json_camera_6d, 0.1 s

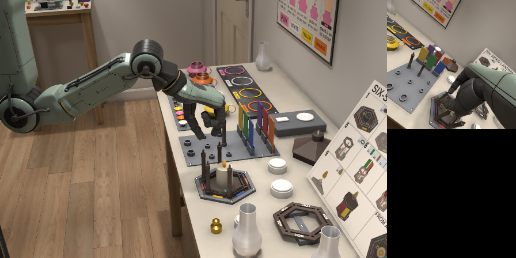R 35 7 1192, 11 87 49, 96 -21 16, 7, tips 19 38 149, 21 75 150, 8 53 85, -13 48 77. Base. Camera 1556, -3 -88 -47
{"arm": {"position": [0.035, 0.007, 1.192], "rotation": [-0.240, -0.456, 0.857, 0.965, -0.209, 0.159], "gripper": 0.007, "thumb": [0.019, 0.038, 0.149], "index": [0.021, 0.075, 0.150], "middle": [0.008, 0.053, 0.085], "ring": [-0.013, 0.048, 0.077]}, "base": [0.000, 0.000, 0.000]}

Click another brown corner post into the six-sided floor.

{"arm": {"position": [0.052, -0.017, 1.233], "rotation": [-0.206, -0.460, 0.864, 0.973, -0.194, 0.129], "gripper": 0.009, "thumb": [0.019, 0.036, 0.149], "index": [0.020, 0.076, 0.150], "middle": [0.008, 0.053, 0.088], "ring": [-0.013, 0.049, 0.079]}, "base": [0.000, 0.000, 0.000]}
